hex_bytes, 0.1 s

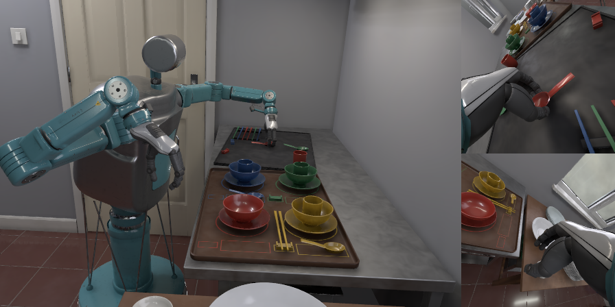R -145 351 783, 0 100 0, 87 0 -50, 48, tips 15 15 124, 21 78 126, 4 78 125. L 202 529 1642, 0 100 0, -15 0 99, 30, tips 15 -25 124, 21 -69 125, 4 -71 124. Base. Camera 553, 1 34 94, 100 -3 0

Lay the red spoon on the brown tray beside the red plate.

8008008008008008007FF8008008008008008008008008008008027F0800800800D7A800800800800800800800800800800800800
